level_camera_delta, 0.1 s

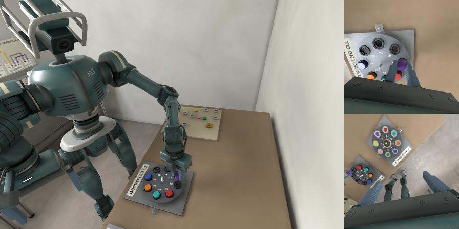R -318 377 229, 0 100 0, -78 0 -62, 110. L -30 597 446, -1 100 0, 82 1 -57, 24. Base. Camera 1542, -5 56 82, 100 9 0

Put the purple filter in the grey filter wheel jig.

R500500500 L496514488499500500493 B500500500
